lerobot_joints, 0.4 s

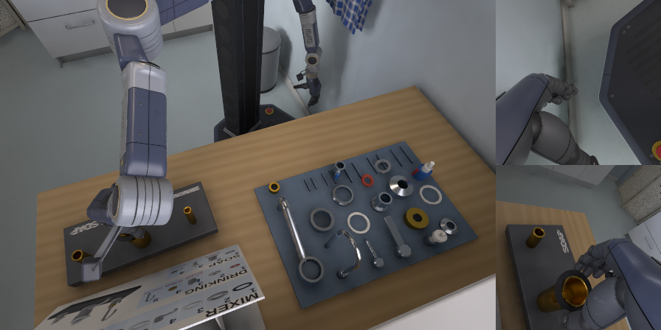R joints 81 87 -104 38 67 -97 120, 232 -747 943, 0 0 -100, -95 -30 0, 56, tips 16 12 124, 21 83 126, 4 82 125, -13 89 122, -27 91 109. L joints -13 -19 15 37 23 -12 -23, 82 239 436, -49 0 -87, -87 0 49, 96, tips 15 12 123, 21 -106 124, 4 -106 125, -13 -107 122, -28 -104 102. Torso joints 606. Base. Camera 543 -718 1505, -33 38 -86, 76 65 0
{"right_j1.pos": 81.0, "right_j2.pos": 86.6, "right_j3.pos": -104.1, "right_j4.pos": 38.2, "right_j5.pos": 67.0, "right_j6.pos": -97.3, "right_j7.pos": 120.3, "right_grip.pos": 58, "right_thumb_x.pos": 16.0, "right_thumb_y.pos": 11.5, "right_thumb_z.pos": 124.4, "right_index_x.pos": 20.9, "right_index_y.pos": 82.6, "right_index_z.pos": 125.7, "right_middle_x.pos": 4.1, "right_middle_y.pos": 82.2, "right_middle_z.pos": 125.4, "right_ring_x.pos": -12.5, "right_ring_y.pos": 89.2, "right_ring_z.pos": 121.7, "right_little_x.pos": -27.1, "right_little_y.pos": 90.7, "right_little_z.pos": 108.7, "left_j1.pos": -13.2, "left_j2.pos": -18.7, "left_j3.pos": 14.6, "left_j4.pos": 36.9, "left_j5.pos": 23.4, "left_j6.pos": -11.8, "left_j7.pos": -23.1, "left_grip.pos": 100, "left_thumb_x.pos": 15.0, "left_thumb_y.pos": 12.0, "left_thumb_z.pos": 123.1, "left_index_x.pos": 21.1, "left_index_y.pos": -105.7, "left_index_z.pos": 124.2, "left_middle_x.pos": 4.0, "left_middle_y.pos": -106.2, "left_middle_z.pos": 125.3, "left_ring_x.pos": -12.6, "left_ring_y.pos": -106.9, "left_ring_z.pos": 121.5, "left_little_x.pos": -28.2, "left_little_y.pos": -104.4, "left_little_z.pos": 102.2, "t1.pos": 606.0, "forward.pos": 0.0, "left.pos": 0.0, "turn_left.pos": 0.0}

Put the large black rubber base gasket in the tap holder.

{"right_j1.pos": 80.7, "right_j2.pos": 85.1, "right_j3.pos": -104.2, "right_j4.pos": 37.4, "right_j5.pos": 66.2, "right_j6.pos": -96.1, "right_j7.pos": 120.6, "right_grip.pos": 57, "right_thumb_x.pos": 16.4, "right_thumb_y.pos": 12.0, "right_thumb_z.pos": 124.4, "right_index_x.pos": 20.9, "right_index_y.pos": 82.6, "right_index_z.pos": 125.7, "right_middle_x.pos": 4.1, "right_middle_y.pos": 82.0, "right_middle_z.pos": 125.4, "right_ring_x.pos": -12.5, "right_ring_y.pos": 89.0, "right_ring_z.pos": 121.7, "right_little_x.pos": -27.2, "right_little_y.pos": 91.5, "right_little_z.pos": 108.3, "left_j1.pos": -13.0, "left_j2.pos": -18.7, "left_j3.pos": 14.5, "left_j4.pos": 37.0, "left_j5.pos": 23.3, "left_j6.pos": -11.9, "left_j7.pos": -23.0, "left_grip.pos": 100, "left_thumb_x.pos": 15.0, "left_thumb_y.pos": 12.0, "left_thumb_z.pos": 123.1, "left_index_x.pos": 21.1, "left_index_y.pos": -105.7, "left_index_z.pos": 124.2, "left_middle_x.pos": 4.0, "left_middle_y.pos": -106.2, "left_middle_z.pos": 125.3, "left_ring_x.pos": -12.6, "left_ring_y.pos": -106.9, "left_ring_z.pos": 121.5, "left_little_x.pos": -28.2, "left_little_y.pos": -104.4, "left_little_z.pos": 102.2, "t1.pos": 605.8, "forward.pos": -0.3, "left.pos": 0.0, "turn_left.pos": 0.0}
